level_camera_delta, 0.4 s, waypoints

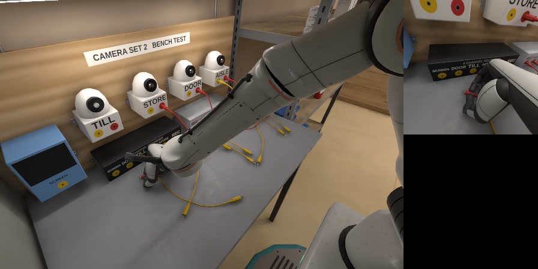R -197 547 434, -43 90 -8, -16 0 99, 0, tips 26 51 154, 26 77 155, 9 62 94, -14 58 84, -30 57 76. Base. Camera 1344, 0 63 78, 100 0 0

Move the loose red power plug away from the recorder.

R502496498500500500501t503524487i505478486m500502495r499503495l500502496 B500500500
